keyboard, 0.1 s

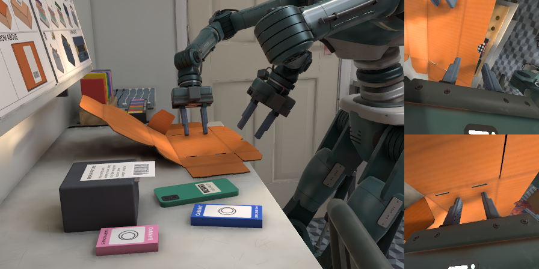R -24 284 1108, 10 88 -46, 98 0 22, 42. L 117 263 1027, -54 84 -1, 82 53 20, 45. Base. Camera 302, -1 26 97, 100 3 0

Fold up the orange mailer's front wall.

-
